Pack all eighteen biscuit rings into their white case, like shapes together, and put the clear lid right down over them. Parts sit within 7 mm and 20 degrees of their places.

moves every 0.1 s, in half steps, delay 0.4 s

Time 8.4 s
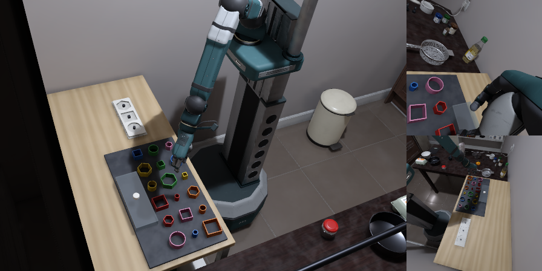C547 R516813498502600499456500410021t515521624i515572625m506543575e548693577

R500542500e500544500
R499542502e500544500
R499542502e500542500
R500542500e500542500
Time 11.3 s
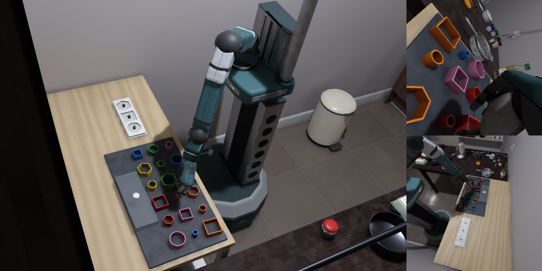C547 R517855500460591495510499401021t515521624i515572625m506543575e549730572

hold
hold
R497514501t500504500i500496500
R494530501
R496536502t500504500i500496500
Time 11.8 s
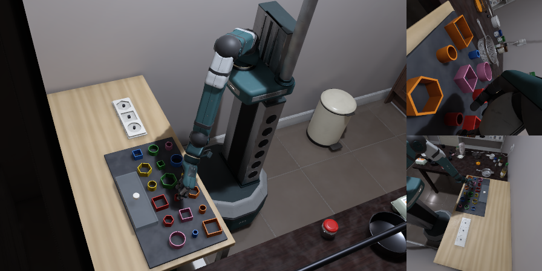C547 R517857500457590494514500401021t515521624i515572625m506543575e549731572

R499530502t500504500i500496500
R502518501i500496500
Rt500503500i500496500
Rt500503500i500496500
Rt500503500i500496500
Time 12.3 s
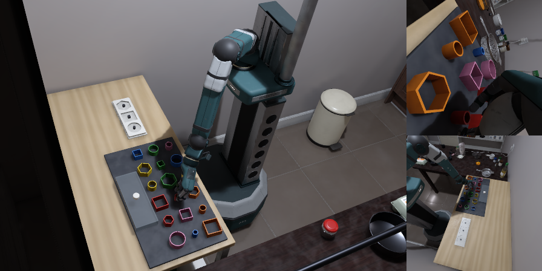C547 R517862500457590494514500401015t515525624i515569625m506543575e548736570

Rt500504500i500496500
Ri501496500
R500494500t500501500i500498500
R499466502t500502499i500497499m500500498
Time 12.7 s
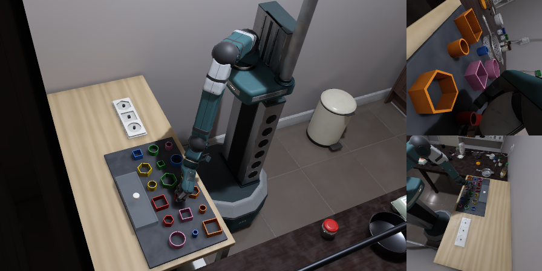C547 R517864500457590494514500401010t515529624i515564625m506543575e548737569

R494436508500502500500m500500497
R476428539500508500500t501505499i501495499m500500497
R455442574500514500500m500500497
R441468598500518500500t500505499m500500497
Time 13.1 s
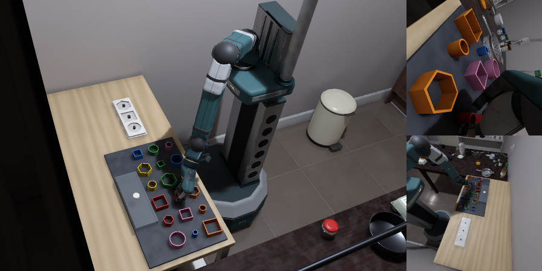C547 R517863500457590494514500401008t515530624i515562626m506543575e548735570

R435488608500522500500m500500497
R431500613500524500500
R430500615500524500500
R429500616502526501500
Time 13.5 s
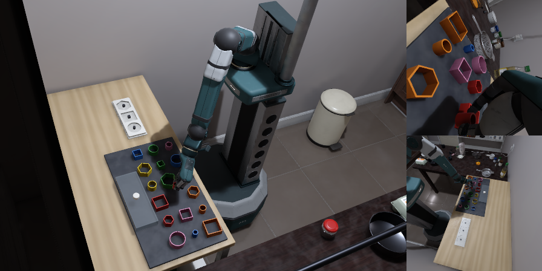C547 R511850510456590496508500400007t515530624i516561626m506543571e546723579

R427500615502526501500
R427502615503528499500
R427502615503528499500
R429500616502528501500
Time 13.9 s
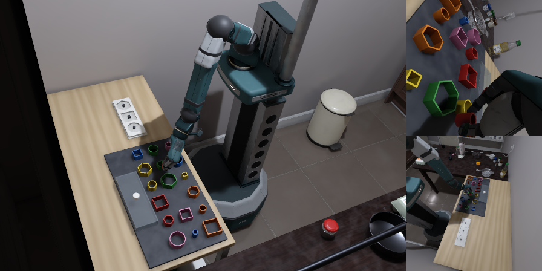C547 R498849533457590503491499400007t515531624i516561626m506544569e538718588

R429500616500530500500
R429502616500530500500
R427504615502530501500
R432516611502528501500t502504500
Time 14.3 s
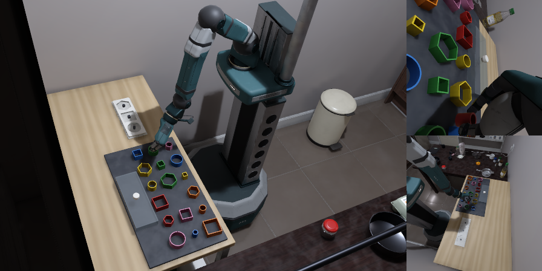C547 R485850555458590512472500404007t515531624i516561626m507543569e529716597

R439528601502526501500
R454544575500520500500
R471552546500512500500
R485538522
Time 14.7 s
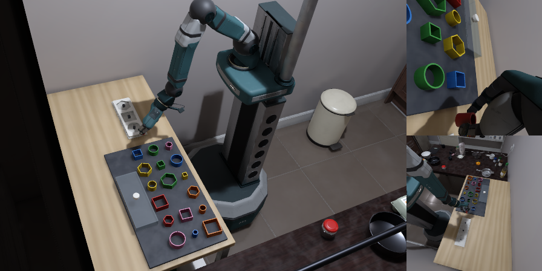C547 R471850578462590520453500412007t515531624i516561626m507543569e521717608

hold
R498500503
hold
hold
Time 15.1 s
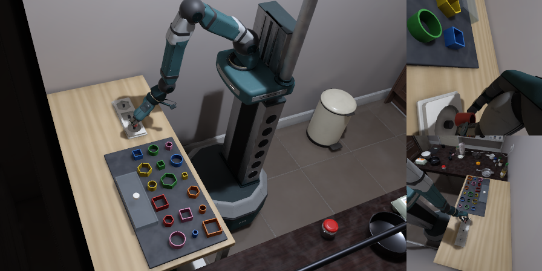C547 R464859591465590525443500418007t516530625i516561626m507543569e513724611

R500500500500500500500
R499502502502498501500
R497504501504496501500
R496508499
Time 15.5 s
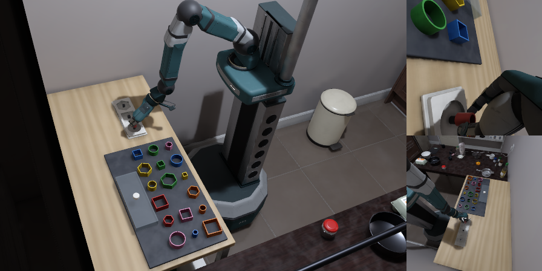C547 R464860592464590525443500418007t516530625i516561626m507543569e512724612

R498512499t500505499
R500516500
R502518501
R500516500
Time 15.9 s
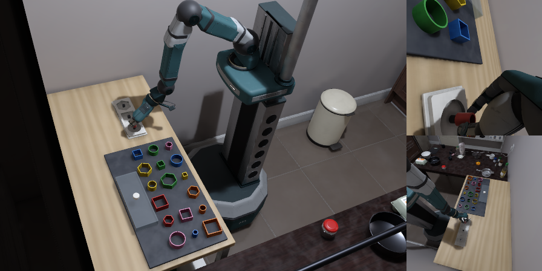C547 R463860592464589526444501417007t516530625i516561626m507543569e512725612

hold
R500502500
hold
hold
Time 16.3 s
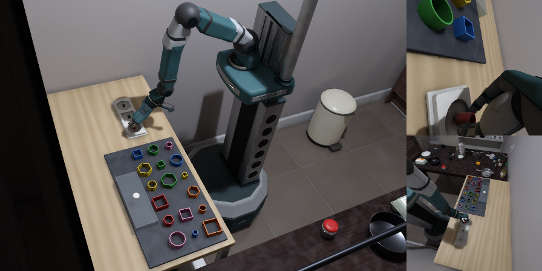C547 R463864592464589526444502417007t516530625i516561626m507543569e510728611

Rt500502499i500498499
Rt500499500i500500501
Rt500498500i500502500
Rt500496500i500504500
Rt500490500i500511499m500500502
Rt500492500
Ri500507500m500500502
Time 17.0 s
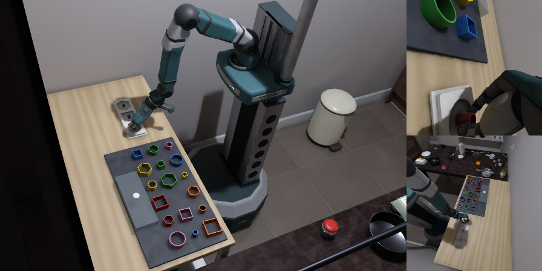C547 R463864592464589526444502417008t515529625i516562626m507543568e510728611

Rt500499500m500500504
hold
hold
R501482498
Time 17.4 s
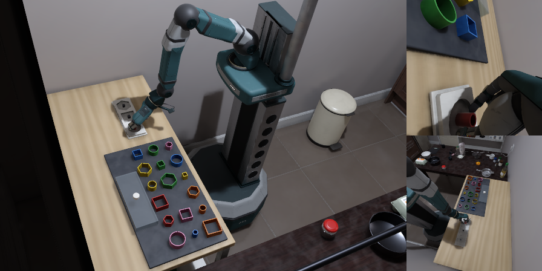C547 R463864592464589526444502417021t515521625i516572625m506543570e510728611

R506448494498502499500
R525432473487506494500i499499500
R554440445475514488500
R576464423463520483500
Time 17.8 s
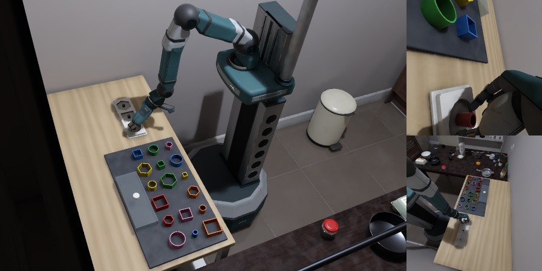C547 R463864592464589526444502417022t515521625i516573626m506543574e511727611

R585484413458522479500
R589496408458522477500
R589500408459522472500
R590500406460522470500
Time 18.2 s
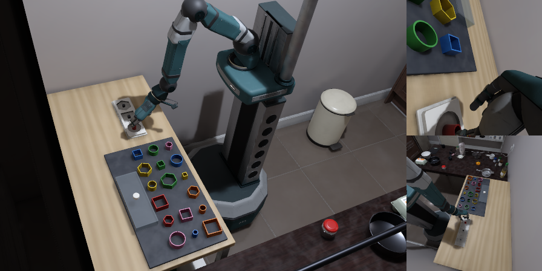C547 R471852584470594517439495421022t515521625i515573626m507543574e520717609

R591502407460520470500
R591502407461518469500
R591502407463518465500
R590504406466518465500
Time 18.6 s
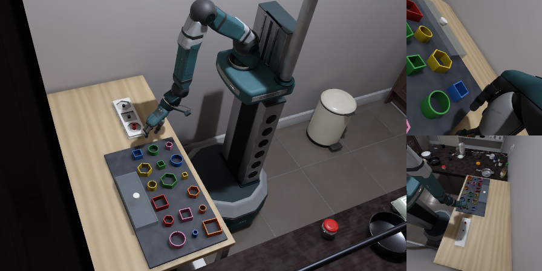C547 R488851565488599493425486435022t515521625i515572626m507543574e527717599

R586508411469518464500
R575518425474514468500
R554532445481510478500
R531534468488506485500
